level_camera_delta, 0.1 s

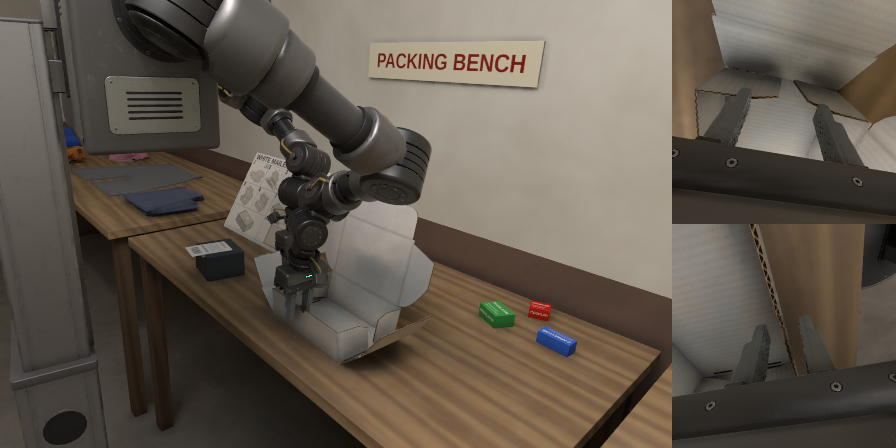R -66 525 948, -9 99 11, -77 0 -63, 31. L -70 494 1079, 3 100 2, 77 -4 63, 63. Base. Camera 583, 1 32 95, 100 -4 0

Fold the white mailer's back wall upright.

R500491499500499500533 L500503500499500501499 B500500500
